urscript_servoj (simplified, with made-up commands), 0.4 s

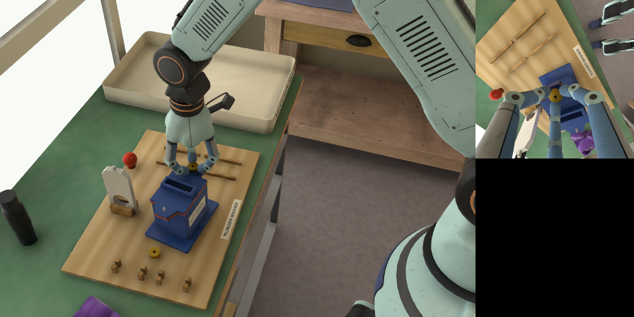R joints -9 32 105 -3 35 -125, 467 71 128, 1 -1 -100, -73 69 -1, 20, tips 0 -16 147, 16 8 147, -16 10 147. Torso joints 271. Base. Camera 4 525 814, 42 -55 -72, -79 -62 1
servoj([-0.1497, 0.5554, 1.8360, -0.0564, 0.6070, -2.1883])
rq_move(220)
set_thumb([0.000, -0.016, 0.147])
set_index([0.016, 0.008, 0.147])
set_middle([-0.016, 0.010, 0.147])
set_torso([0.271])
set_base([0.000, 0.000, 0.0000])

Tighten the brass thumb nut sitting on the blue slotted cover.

servoj([-0.1512, 0.5526, 1.8406, -0.0625, 0.6003, -1.3440])
rq_move(251)
set_thumb([0.000, -0.009, 0.143])
set_index([0.005, 0.004, 0.141])
set_middle([-0.004, 0.002, 0.141])
set_base([0.000, 0.000, 0.0001])
